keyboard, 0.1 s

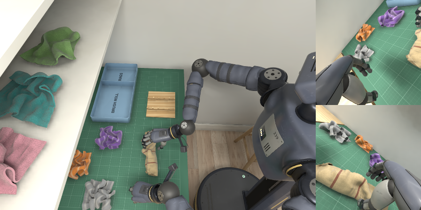R -27 1011 544, -34 94 -1, -94 -34 -4, 60, tips 15 9 124, 21 84 125, 4 85 126, -13 85 122, -28 87 109. L -54 948 291, 0 100 0, 92 0 -38, 45, tips 15 -17 124, 24 -77 126, 6 -77 125, -10 -40 66, -21 -39 59. Base. Camera 1840, 0 78 63, 100 0 0

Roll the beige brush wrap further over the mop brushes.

R> a3 f1 s1
